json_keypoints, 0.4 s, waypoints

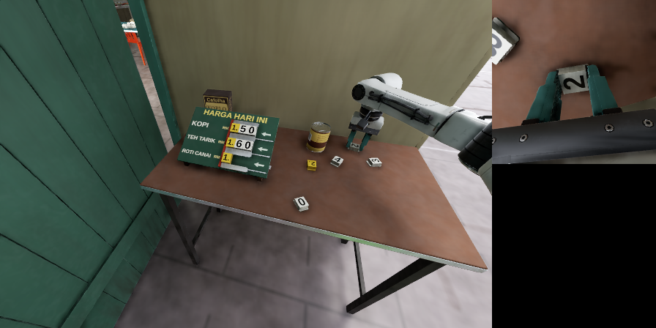R 573 -598 20, -1 0 -100, 98 21 -1, 36. Base. Head -49 43. Camera 497 133 477, 48 -55 -68, -75 -66 0
{"arm": {"points": [573.7, -598.0, 139.5, 545.7, -603.8, 19.7, 600.2, -592.0, 19.4]}, "base": [0.0, 0.0, 0.000], "head": [-0.850, 0.750]}

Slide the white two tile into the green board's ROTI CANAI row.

{"arm": {"points": [573.8, -598.1, 139.4, 551.1, -602.9, 19.5, 595.2, -593.3, 19.2]}, "head": [-0.848, 0.751]}
